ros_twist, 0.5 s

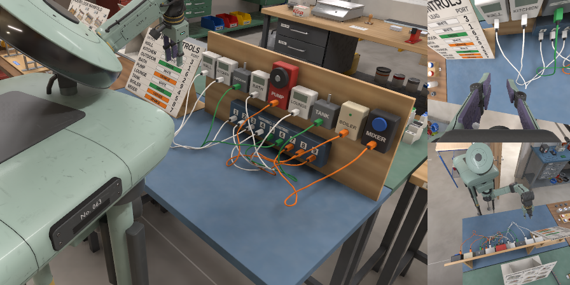R 755 153 1155, 32 16 -93, -32 -91 -26, 32. Base. Camera -258 -466 1558, 78 35 -52, 44 -90 5

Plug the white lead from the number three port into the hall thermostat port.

finished: true
